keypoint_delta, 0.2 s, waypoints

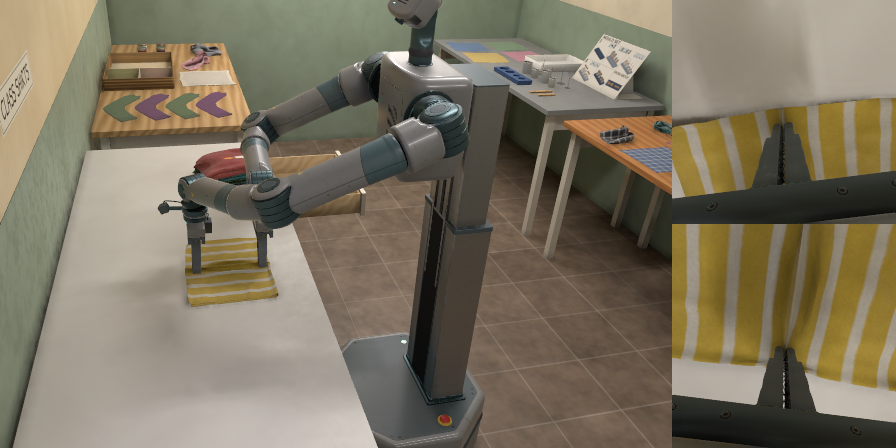R -179 1011 1569, -1 100 -1, -24 0 97, 3. L -364 1011 1524, -4 100 -1, -24 0 97, 3. Base. Camera 1805, 2 49 87, 100 -4 0

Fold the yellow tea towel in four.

R500503500499500505501500496 L500503500501500495498500504 B500500500
